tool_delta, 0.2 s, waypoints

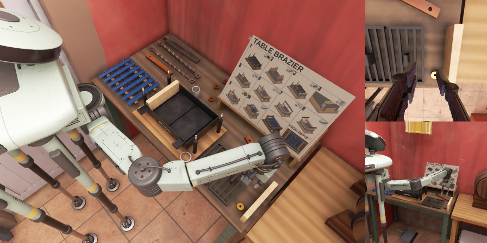R 248 883 316, -1 100 0, 69 1 -73, 36. Base. Camera 1022, 0 84 54, 100 0 0

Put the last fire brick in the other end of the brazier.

R498548504498500500500 B500500500
